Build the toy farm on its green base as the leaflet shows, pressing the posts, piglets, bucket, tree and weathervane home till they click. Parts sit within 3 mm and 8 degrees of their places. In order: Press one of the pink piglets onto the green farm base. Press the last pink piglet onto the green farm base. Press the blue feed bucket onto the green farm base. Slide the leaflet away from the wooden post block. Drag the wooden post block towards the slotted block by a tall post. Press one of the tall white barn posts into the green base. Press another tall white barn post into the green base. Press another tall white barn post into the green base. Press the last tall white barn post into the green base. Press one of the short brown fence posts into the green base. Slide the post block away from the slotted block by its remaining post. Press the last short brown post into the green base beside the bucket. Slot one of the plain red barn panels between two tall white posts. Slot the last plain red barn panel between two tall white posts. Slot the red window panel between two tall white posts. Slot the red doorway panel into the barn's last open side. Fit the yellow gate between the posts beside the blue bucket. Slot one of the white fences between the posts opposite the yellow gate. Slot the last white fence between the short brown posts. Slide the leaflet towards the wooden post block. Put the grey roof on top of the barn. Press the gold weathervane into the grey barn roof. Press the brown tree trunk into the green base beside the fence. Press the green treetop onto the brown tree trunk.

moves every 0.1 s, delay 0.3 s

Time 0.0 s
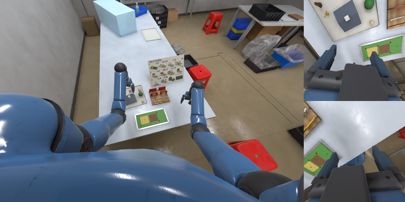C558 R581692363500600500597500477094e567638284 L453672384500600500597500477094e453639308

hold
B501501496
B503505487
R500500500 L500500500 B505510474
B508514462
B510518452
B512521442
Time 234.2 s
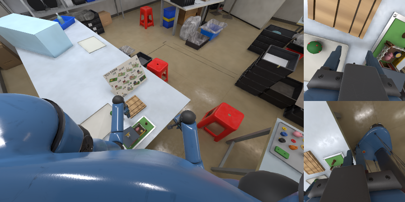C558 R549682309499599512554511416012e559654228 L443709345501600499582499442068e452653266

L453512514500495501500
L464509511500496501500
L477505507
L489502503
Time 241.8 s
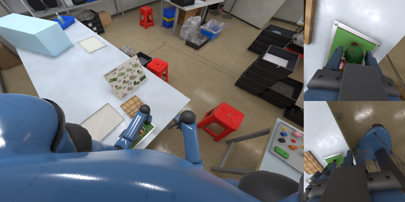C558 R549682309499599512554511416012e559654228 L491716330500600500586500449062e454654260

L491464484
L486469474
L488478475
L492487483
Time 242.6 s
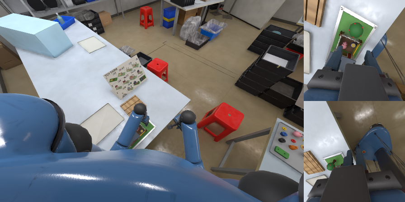C558 R549682309499599512554511416012e559654229 L486693320500600500586500449062e449653251

hold
hold
hold
hold
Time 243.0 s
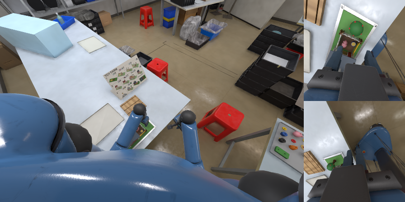C558 R549682308499599512554510416012e559654228 L485693319500600500586500449062e449653250

hold
hold
hold
hold
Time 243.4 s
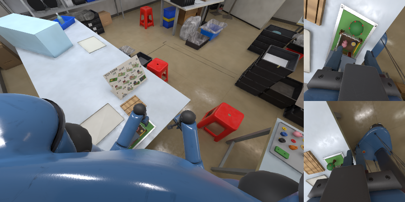C558 R549682309499599512554511416012e559654228 L485693319500600500586500449062e449653251

hold
hold
hold
hold
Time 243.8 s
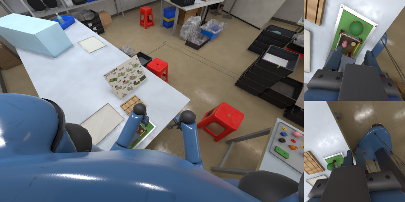C558 R549682309499599512554511416012e559654228 L485693319500600500586500449062e449653251

hold
hold
hold
hold
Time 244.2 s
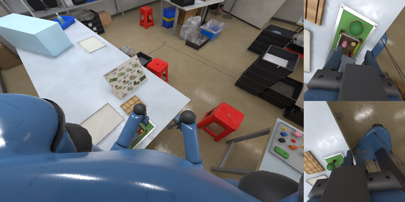C558 R549682309499599512554511416012e559654228 L485693319500600500586500449062e449653251

done
